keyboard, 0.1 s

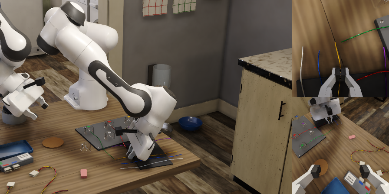R -352 751 1579, 75 64 -15, -19 -1 -98, 80. L -21 927 1594, -49 86 -12, -25 0 97, 1. Camera 1823, 2 40 92, 100 -4 0

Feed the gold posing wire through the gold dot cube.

L> d1 r4 z2
